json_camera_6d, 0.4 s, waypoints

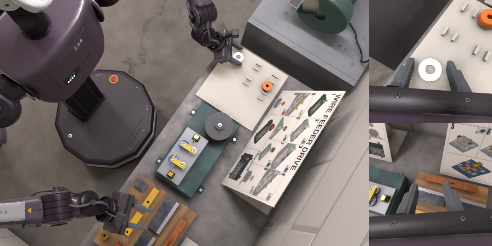R -116 282 1149, 71 33 63, -25 94 -22, 40. L 205 -255 1468, 68 22 70, -9 97 -22, 54. Base. Camera 1401, 0 -23 -97
{"right": {"position": [-0.116, 0.282, 1.149], "rotation": [0.664, 0.001, -0.748, -0.247, 0.944, -0.218], "gripper": 0.040}, "left": {"position": [0.205, -0.255, 1.468], "rotation": [0.732, -0.089, -0.676, -0.088, 0.971, -0.223], "gripper": 0.054}, "base": [0.000, 0.000, 0.000]}

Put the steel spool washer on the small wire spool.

{"right": {"position": [-0.116, 0.282, 1.148], "rotation": [0.664, 0.001, -0.748, -0.247, 0.944, -0.218], "gripper": 0.040}, "left": {"position": [0.205, -0.254, 1.472], "rotation": [0.730, -0.092, -0.677, -0.086, 0.971, -0.224], "gripper": 0.029}, "base": [0.000, 0.000, 0.000]}
